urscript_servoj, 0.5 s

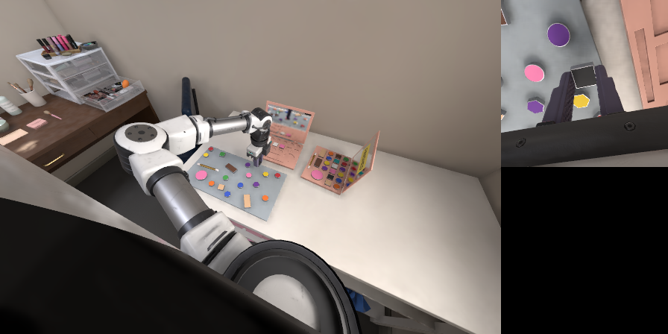R joints -75 100 105 104 -97 -73 -108, 693 208 51, 1 0 -100, 99 -16 1, 25. Torso joints 616. Base. Camera 238 32 621, 56 27 -78, 43 -90 0
servoj([-1.3064, 1.7516, 1.8252, 1.8189, -1.6859, -1.2719, -1.8849])
rq_move(196)
set_torso([0.616])
set_base([0.000, 0.000, 0.0000])

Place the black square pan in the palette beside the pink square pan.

servoj([-1.0419, 1.7381, 1.8076, 1.5556, -1.7453, -1.3319, -1.9626])
rq_move(207)
set_torso([0.617])
set_base([0.000, 0.000, 0.0001])
